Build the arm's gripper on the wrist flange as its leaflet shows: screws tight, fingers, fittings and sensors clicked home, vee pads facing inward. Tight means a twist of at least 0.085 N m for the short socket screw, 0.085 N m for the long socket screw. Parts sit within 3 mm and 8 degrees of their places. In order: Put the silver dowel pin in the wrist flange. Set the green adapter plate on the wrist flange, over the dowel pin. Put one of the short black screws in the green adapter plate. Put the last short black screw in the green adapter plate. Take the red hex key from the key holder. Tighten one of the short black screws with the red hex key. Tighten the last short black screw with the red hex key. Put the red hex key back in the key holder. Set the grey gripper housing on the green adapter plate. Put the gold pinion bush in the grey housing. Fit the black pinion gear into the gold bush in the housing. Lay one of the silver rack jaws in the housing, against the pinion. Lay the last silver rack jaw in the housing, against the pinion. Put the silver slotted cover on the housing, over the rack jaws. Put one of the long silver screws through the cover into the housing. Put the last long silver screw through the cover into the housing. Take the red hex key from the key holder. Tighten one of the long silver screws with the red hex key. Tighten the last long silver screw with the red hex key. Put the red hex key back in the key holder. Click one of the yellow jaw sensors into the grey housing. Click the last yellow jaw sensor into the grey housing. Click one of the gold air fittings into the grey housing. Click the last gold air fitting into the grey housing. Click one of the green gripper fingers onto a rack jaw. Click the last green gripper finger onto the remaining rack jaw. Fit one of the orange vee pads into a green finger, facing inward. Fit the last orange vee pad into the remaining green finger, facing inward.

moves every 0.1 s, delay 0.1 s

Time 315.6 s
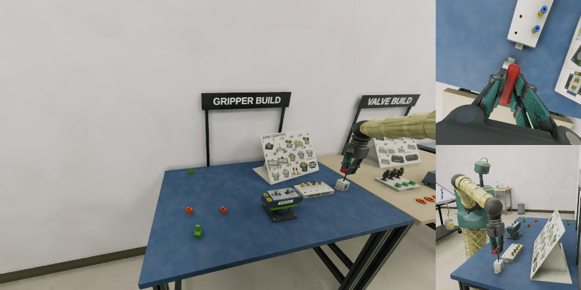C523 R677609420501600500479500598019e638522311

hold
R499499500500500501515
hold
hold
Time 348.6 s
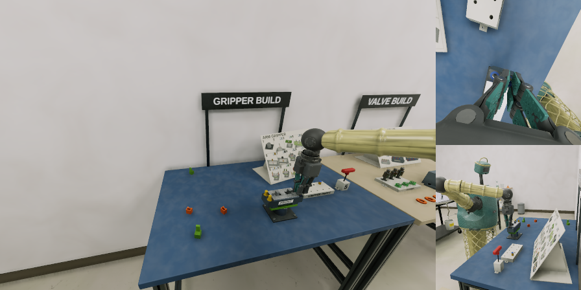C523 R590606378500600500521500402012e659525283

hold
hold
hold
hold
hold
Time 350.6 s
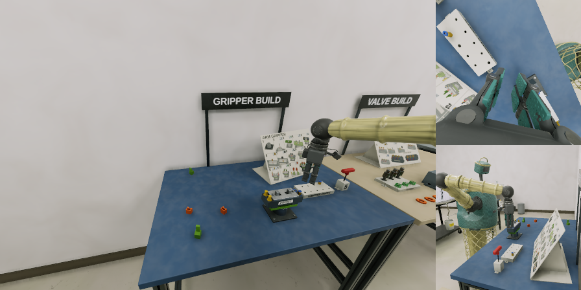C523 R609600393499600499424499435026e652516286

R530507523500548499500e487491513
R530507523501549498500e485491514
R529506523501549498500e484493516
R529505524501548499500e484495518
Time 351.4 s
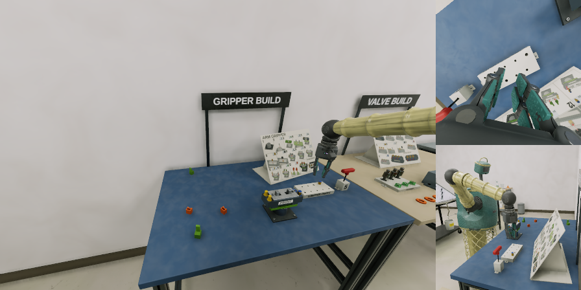C523 R635607414499600499430500572026e638513302

R525519521501542499500e485508525
R516522514500529499500e490509519
R508522506500515499500e497509512
R503515502501506500500e500506505
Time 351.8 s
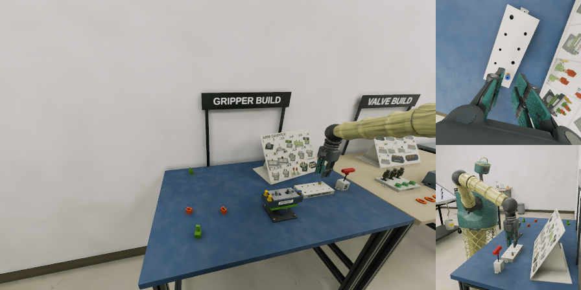C523 R645616422500600499476501597026e634517311

R500508500e500502501
Re500501500
hold
hold
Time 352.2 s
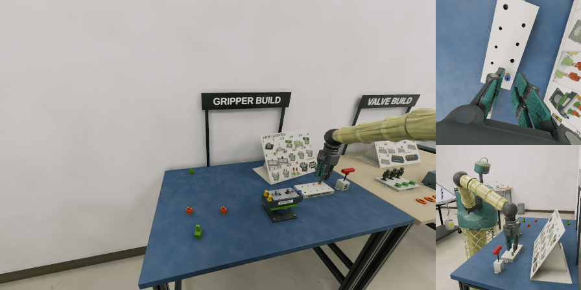C523 R645620423499600500479500598026e634517312

hold
R500500499
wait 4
R499508499500500499496
R500516498
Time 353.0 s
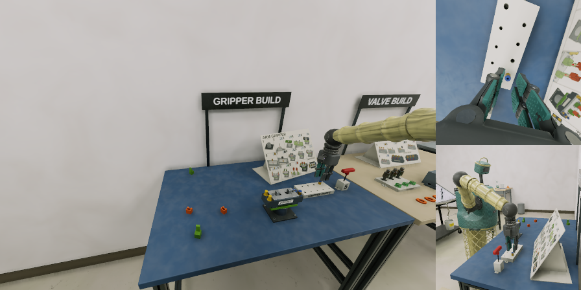C523 R645620422499600500479500598026e634517311

R500515499
R500508500500501500500
R499502500
R499499499
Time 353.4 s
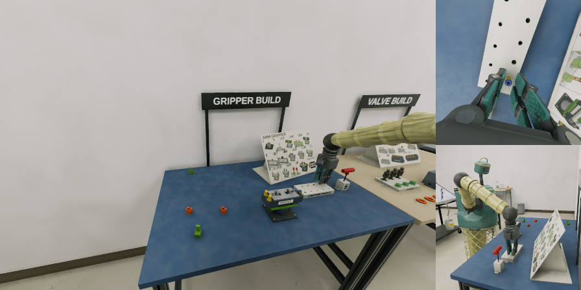C523 R645626422500600500480500598022e633519313

R499499500500500500478
hold
hold
hold
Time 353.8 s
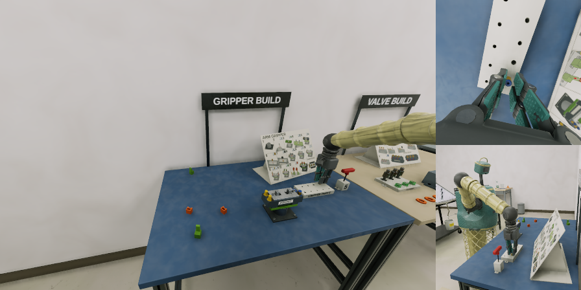C523 R645625422500600500480500598007e634519313

R499500499
hold
hold
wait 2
R499486499e501495495
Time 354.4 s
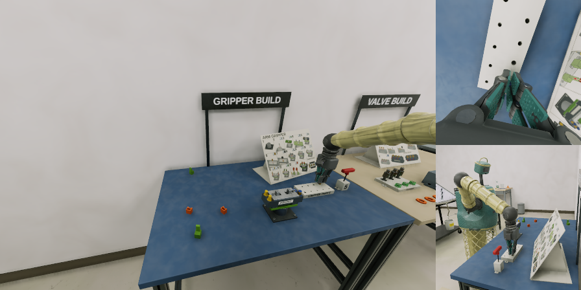C523 R645626422500600500480500598005e634519313

R495472496e500487490
R480463487e496476483
R464463479e492468477
R455468473e489466475
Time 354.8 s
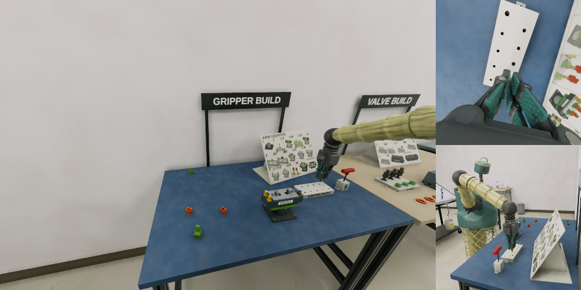C523 R641616419500600500480500598005e633513308

R451475469e488467475
R450481468e487470476
R448483468e486472477
R448484468499499500500e485474479
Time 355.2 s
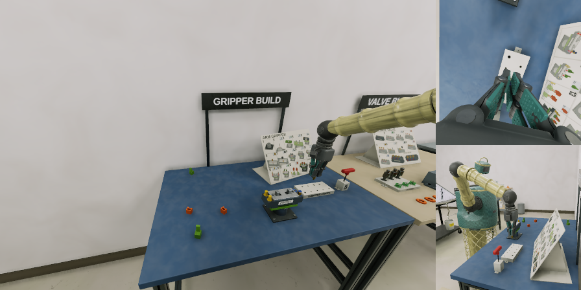C523 R621605407501600501480499598005e628498297

R447485467e484475480
R449489468e484478482
R452494470e484481485
R464501478
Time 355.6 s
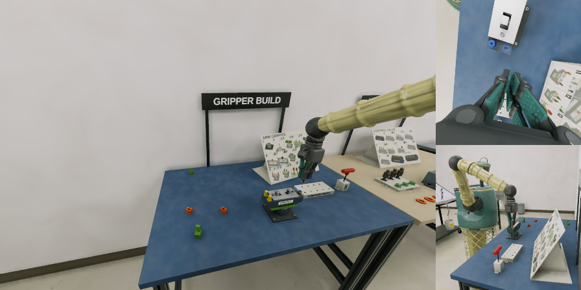C523 R596598391501600501479500598005e619485286

R476508486
R488510494
R496508499
hold
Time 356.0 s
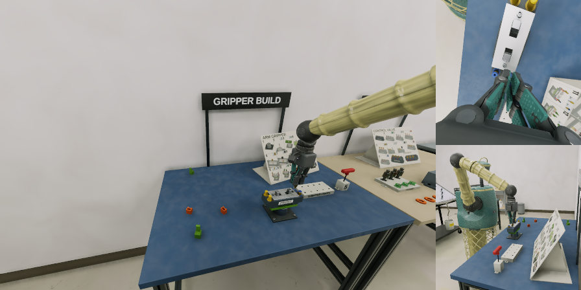C523 R588601386501600500479500598005e616483286

hold
hold
hold
hold
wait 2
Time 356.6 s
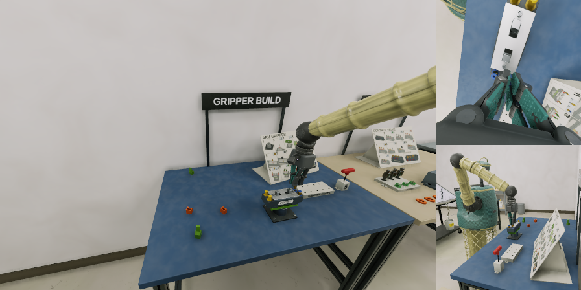C523 R588602386501600500479500598005e616483287

hold
R500500499
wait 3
R501501499
R501503498
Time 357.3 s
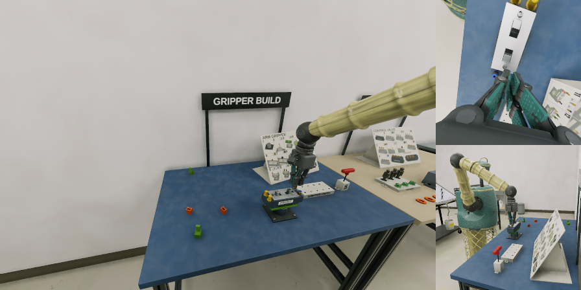C523 R588602386501600500479500598005e616483286

R501503499
R500502500
R500503500
R500504500
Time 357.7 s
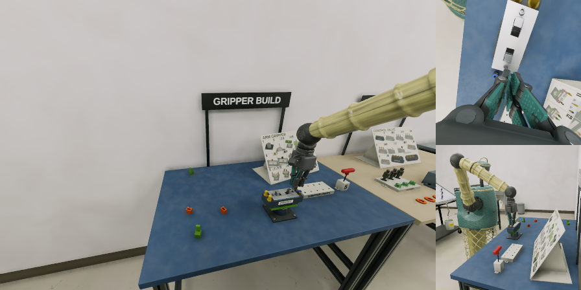C523 R588603385501600500479500598005e616484287

R500504500
R500504499500500500500
R500504499
hold
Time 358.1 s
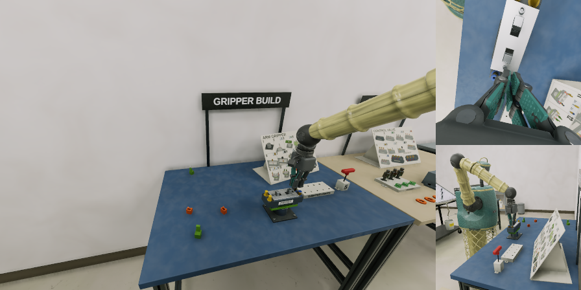C523 R588605385500600500479500598005e616484287

hold
R500507499e503504503
R500511499
R500512500
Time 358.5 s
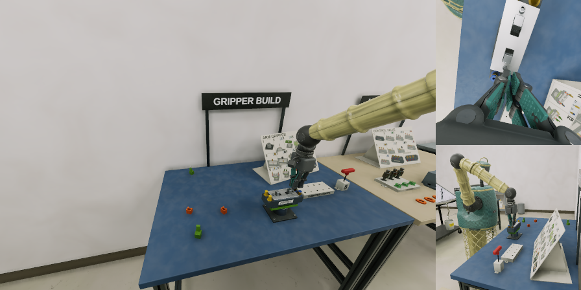C523 R588605386500600501479499598005e617484288

R500512500
hold
hold
hold
R500504500
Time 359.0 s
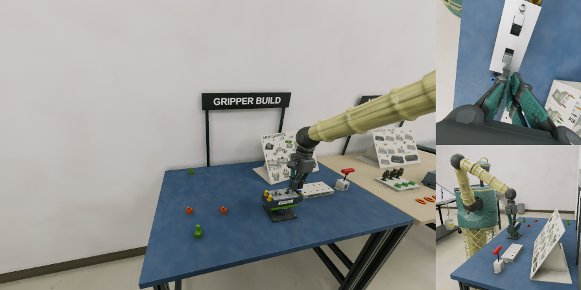C523 R588606386500600501479500598005e617485289

R500501500
R500499500
R500498500
R500498499
hold
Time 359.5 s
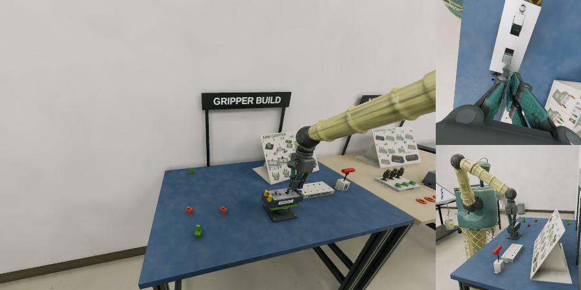C523 R588606385500600500479500598005e617485288

hold
R500498499500500500510
R500498499500500500507
hold
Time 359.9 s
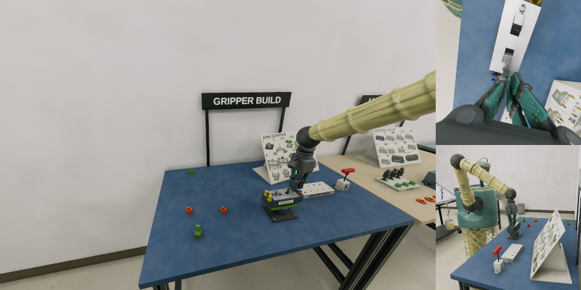C523 R588606385500600500479500598013e617484288

hold
hold
R499500501
hold
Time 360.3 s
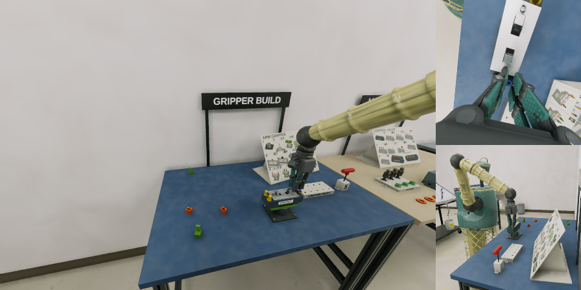C523 R588606385500600500479500598013e617484288

hold
hold
R493488498500498500500
R484477495500495500540e498493490
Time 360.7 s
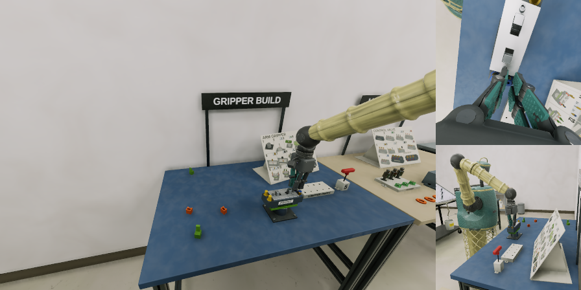C523 R588606385500600500479500598013e617484288

R465477489500488500540e495492491
R449487484500482500540e489493497
R441495482499480500528e486493502
R439499482499480500500e485495507
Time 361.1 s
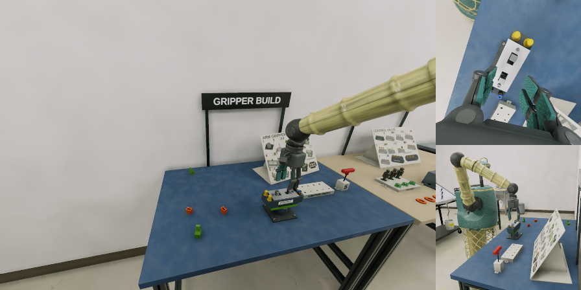C523 R568598379500600500456500590062e612480285

R438501481500479500500e483496510
R438503481500479501500e482497512
R438504482499479501500e481498515
R438504482499479501500e479499516
